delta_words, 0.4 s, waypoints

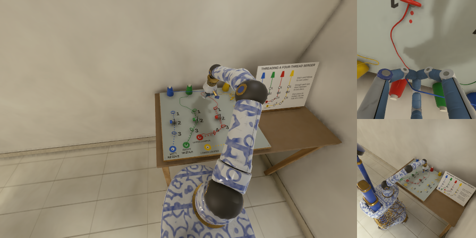R 208 626 720, 1 95 31, -99 -3 12, 0, tips 0 -7 133, 6 4 134, -7 4 133. Base. Head -6 51. Camera 1456, 0 78 62, 100 0 0

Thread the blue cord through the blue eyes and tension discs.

R right 21 away 4 ccw 4 tipright 1t500503498i495496496m504497497 B500500500 E501500
